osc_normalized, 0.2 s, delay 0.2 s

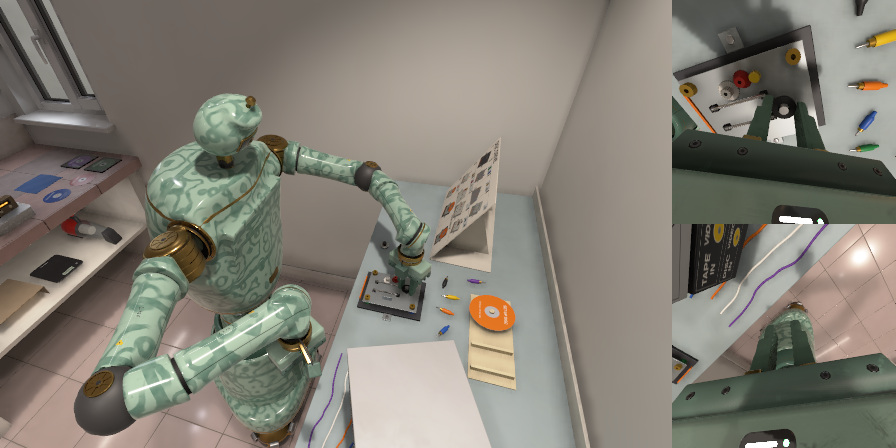R 389 -310 134, 0 1 -100, -50 -86 0, 18. L 562 50 50, 0 0 -100, 87 -50 0, 28. Base. Camera 617 -654 857, -27 73 -63, 95 31 -5

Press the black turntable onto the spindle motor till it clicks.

[0.000, 0.000, 0.000, 0.000, 0.000, 0.000, 0.67, -0.001, 0.005, -0.035, 0.000, 0.000, 0.000, 0.67, 0.000, 0.000, 0.000]
